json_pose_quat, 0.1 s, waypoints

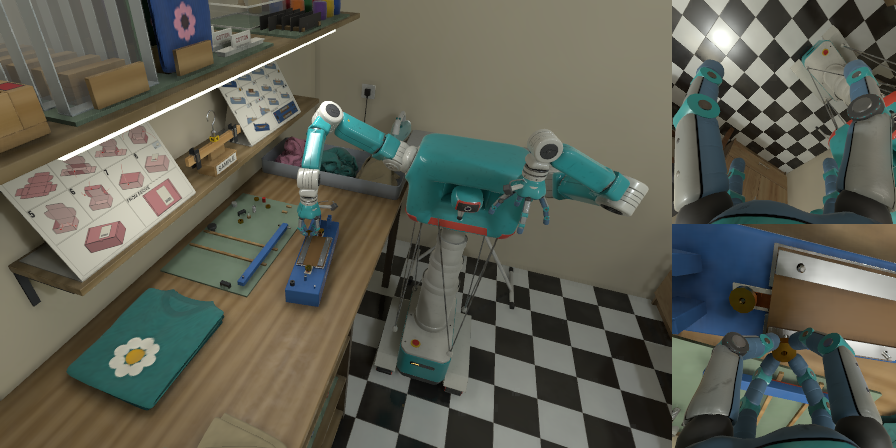R 377 -513 924, 1 1 -100, 90 -43 1, 17, tips 0 -15 123, 15 0 122, 0 15 122, -15 0 123. L 399 131 1164, 1 0 -100, 0 -100 0, 126, tips 0 73 123, 73 0 123, 0 -73 123, -73 0 123. Base. Camera 1438 -102 1773, -78 -23 -58, -31 95 4
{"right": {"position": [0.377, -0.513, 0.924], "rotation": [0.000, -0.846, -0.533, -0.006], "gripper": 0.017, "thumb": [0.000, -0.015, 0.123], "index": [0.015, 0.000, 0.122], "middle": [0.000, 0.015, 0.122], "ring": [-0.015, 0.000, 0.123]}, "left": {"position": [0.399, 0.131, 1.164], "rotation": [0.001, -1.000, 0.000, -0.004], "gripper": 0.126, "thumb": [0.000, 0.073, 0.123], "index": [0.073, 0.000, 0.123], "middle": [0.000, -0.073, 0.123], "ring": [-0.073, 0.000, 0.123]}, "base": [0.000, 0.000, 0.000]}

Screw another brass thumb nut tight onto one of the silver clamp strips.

{"right": {"position": [0.379, -0.511, 0.920], "rotation": [0.000, -0.850, -0.527, -0.007], "gripper": 0.001, "thumb": [0.000, -0.004, 0.117], "index": [-0.001, 0.000, 0.113], "middle": [0.000, 0.000, 0.115], "ring": [0.001, 0.000, 0.115]}, "left": {"rotation": [0.000, -1.000, 0.000, -0.001]}}
